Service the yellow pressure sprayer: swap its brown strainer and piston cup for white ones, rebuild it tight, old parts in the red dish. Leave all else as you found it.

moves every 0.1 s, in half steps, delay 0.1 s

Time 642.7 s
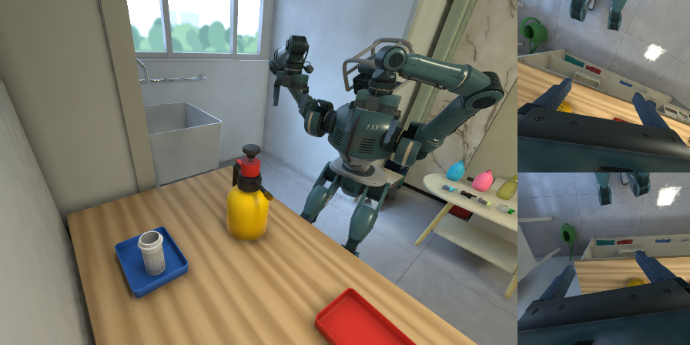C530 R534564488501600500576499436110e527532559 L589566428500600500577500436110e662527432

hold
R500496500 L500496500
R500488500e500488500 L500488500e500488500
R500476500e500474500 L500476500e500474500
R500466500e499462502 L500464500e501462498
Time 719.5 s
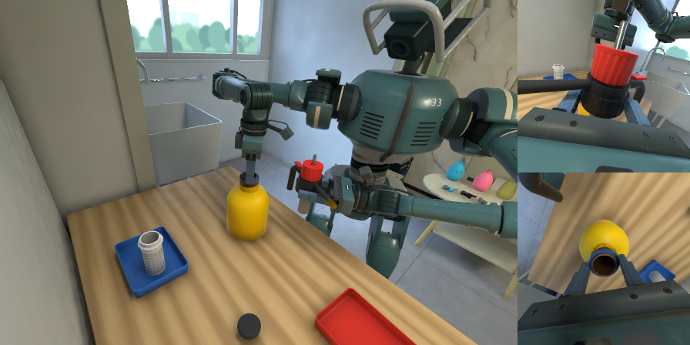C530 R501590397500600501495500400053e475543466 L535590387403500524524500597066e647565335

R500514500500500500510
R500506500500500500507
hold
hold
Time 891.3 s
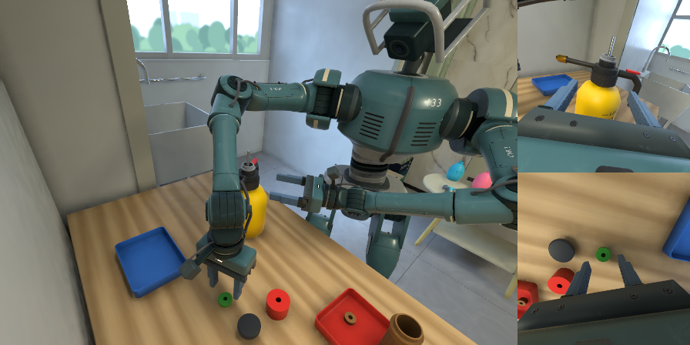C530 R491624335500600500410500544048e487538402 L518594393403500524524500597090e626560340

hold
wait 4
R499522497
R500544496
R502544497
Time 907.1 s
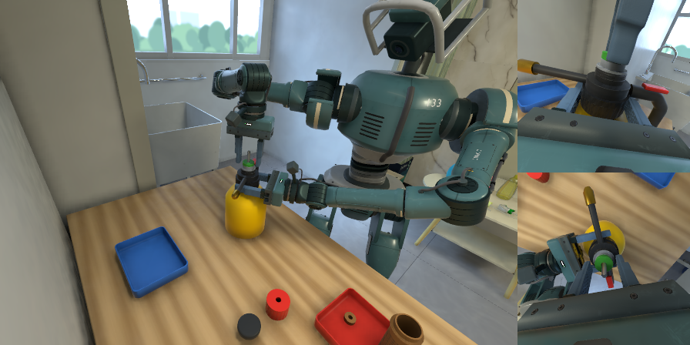C530 R500579398501600500403501524044e476543467 L494595399403500524524500597067e610570354

R512432468500498500500e495444456
R522482437500496500512e497432441
R527524416500492500500e500436428
R528550412500492500506e503452419
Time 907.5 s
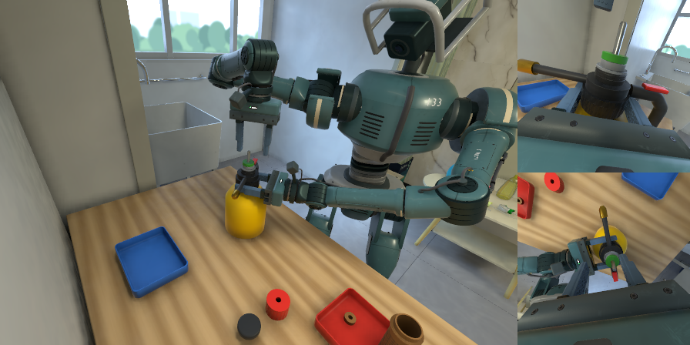C530 R502568389500600500402500522056e475532458 L494595399403500524524500597067e610570354

R527564409500492500500e507460412
R529566409500492500506
R530564407498492499500
R530564407498492499500
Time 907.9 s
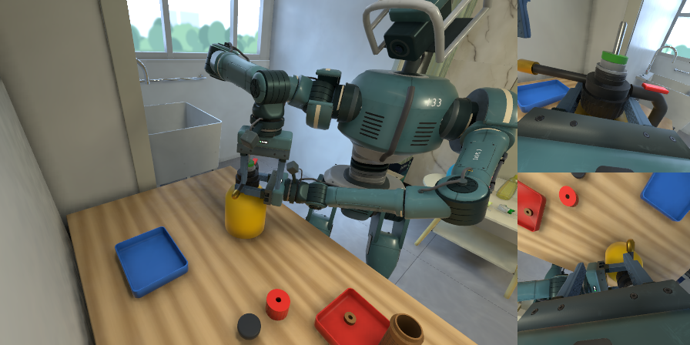C530 R508581370500600501401500516068e476523439 L494595399403500524524500597067e610570354

R529564409498494499500
R529564409498494499500
R529564409498492499500
R530566411497492501500e542520407
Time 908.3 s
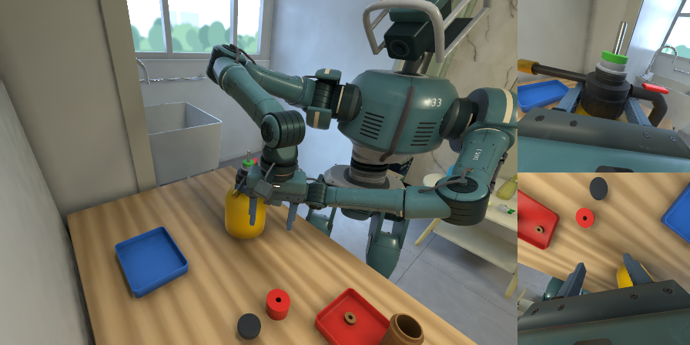C530 R514594350500600501401500512068e482522418 L494595399403500524524500597067e610570354

R527574416497492501500e544526415
R523582428498492499500
R515598453498494499500
R507602479498494499500
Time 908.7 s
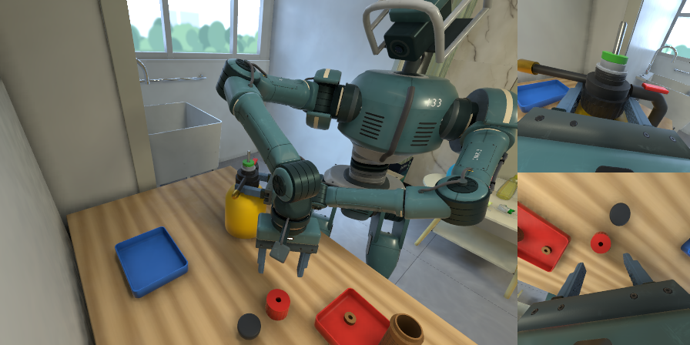C530 R520610333500600501400500506068e491528399 L494595399403500524524500597067e610570354

R503568495
R500526500
hold
hold
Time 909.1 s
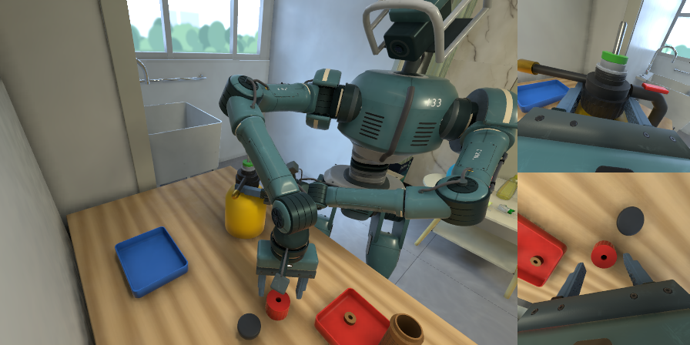C530 R520622332500600500400500504068e493536394 L494595399403500524524500597067e610570354

R500500500
hold
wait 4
R500520500
R500540500
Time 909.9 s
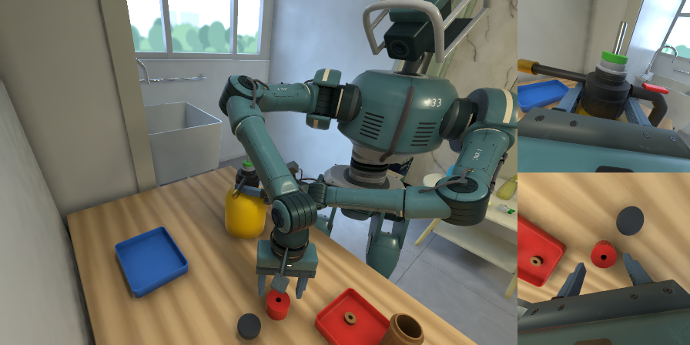C530 R520622332500600500400500504068e493536395 L494595399403500524524500597067e610570354

R500550500
R501546498
R501538498
R502526501
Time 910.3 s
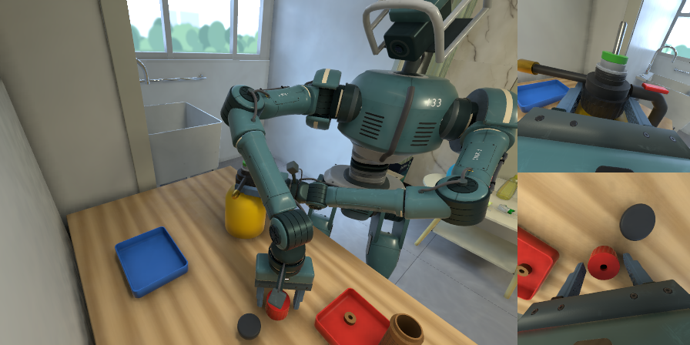C530 R520632332500600500400500504068e494541393 L494595399403500524524500597067e610570354

R500514500
R500504500
hold
R500498500500498500460
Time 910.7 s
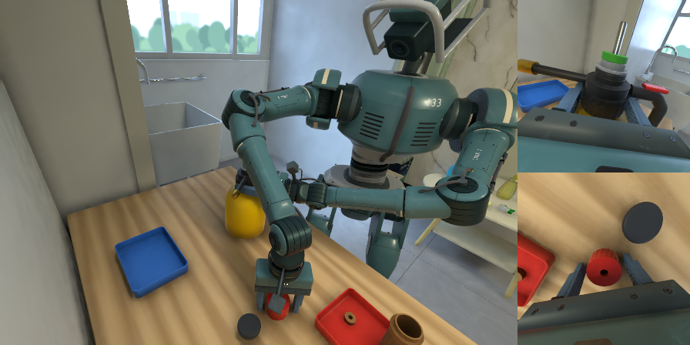C530 R520635332500600500400500504068e495544392 L494595399403500524524500597067e610570354

R500500500500500500460
R500500500500500500460
hold
hold
hold
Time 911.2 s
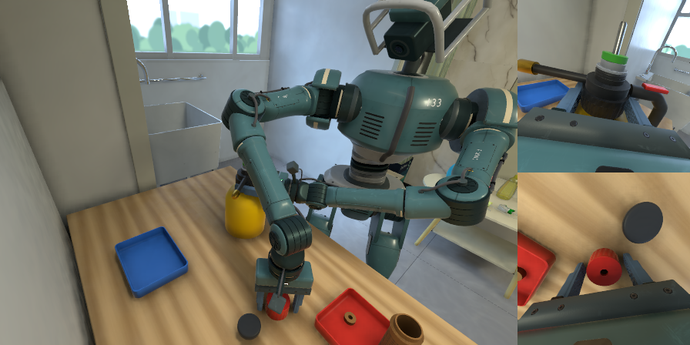C530 R520634332500600500400500503068e495543392 L494595399403500524524500597067e610570354

R500500500500500500460
R500500500500500500460
R500500500500500500490
R500500500500500500490
R500500500500500500490
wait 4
R498456503500484500500
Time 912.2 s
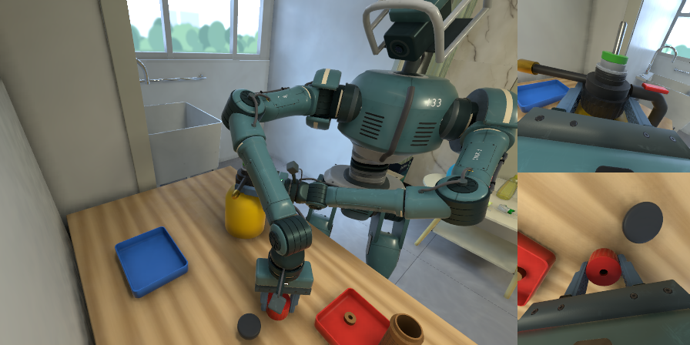C530 R520634332500600500400500503051e495543392 L494595399403500524524500597067e610570354

R495412513500468500500
R488400537500462500500e466440547
R480416560500462500500e460444562
R475424571502462501500
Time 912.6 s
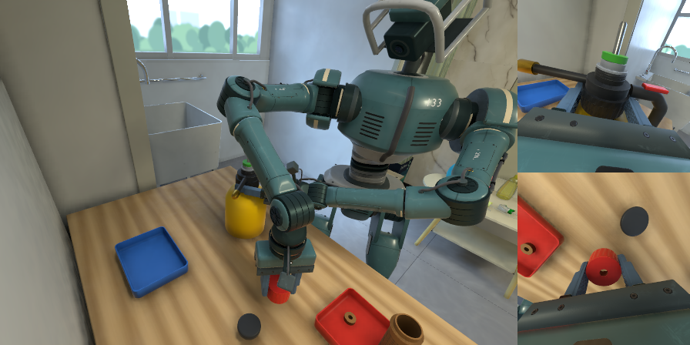C530 R519620336500600500401500485051e490535398 L494595399403500524524500597067e610570354

R476426574502460501500
R475426576502460501500
R475426576500462500500
R475426576502462501500
